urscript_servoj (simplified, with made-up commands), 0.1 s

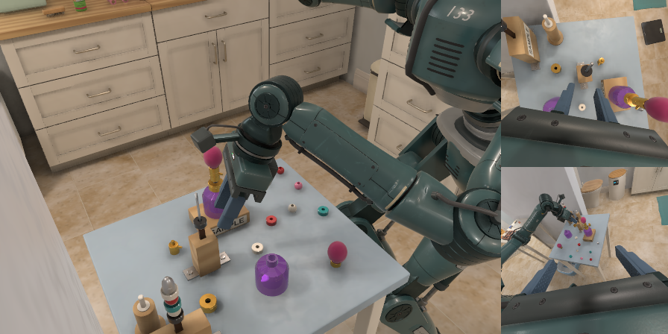R joints 72 56 -20 138 -83 85 38, 347 -134 357, 54 64 -55, 71 -69 -12, 110. L joints 64 40 -48 94 -126 96 38, 580 247 124, 41 1 -91, 0 -100 -1, 37. Torso joints 321. Base. Camera 606 738 590, -12 -78 -61, -99 17 -3
right: servoj([1.2638, 0.9705, -0.3454, 2.4015, -1.4506, 1.4816, 0.6586])
right: rq_move(0)
left: servoj([1.1094, 0.7009, -0.8416, 1.6409, -2.2043, 1.6686, 0.6634])
left: rq_move(169)
set_torso([0.321])
set_base([0.000, 0.000, 0.0000])

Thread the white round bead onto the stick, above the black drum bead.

left: servoj([1.0370, 0.7577, -0.8341, 1.8510, -2.1999, 1.7103, 0.7945])
set_base([0.000, 0.000, 0.0003])
